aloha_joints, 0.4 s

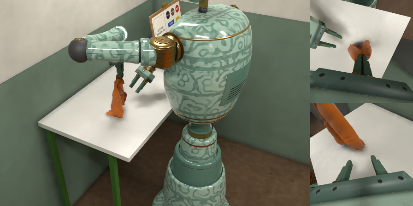R joints 38 22 -66 93 71 -54 -10, 415 53 90, 16 70 -70, 98 -22 0, 56. L joints 97 48 -103 124 114 -95 -62, 370 183 248, 1 -1 -100, -23 97 -1, 3. Torso joints 420. Base. Camera -742 1105 1075, 57 -59 -57, -72 -69 0
[1.693, 0.831, -1.797, 2.166, 1.995, -1.664, -1.075, 0.03, 0.661, 0.380, -1.148, 1.625, 1.241, -0.942, -0.173, 0.51, 0.420, 0.000, 0.000, 0.000]

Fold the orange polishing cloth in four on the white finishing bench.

[1.671, 0.894, -1.759, 2.187, 2.011, -1.700, -1.365, 0.05, 0.640, 0.383, -1.144, 1.673, 1.177, -0.959, -0.089, 0.51, 0.420, 0.000, 0.000, 0.000]
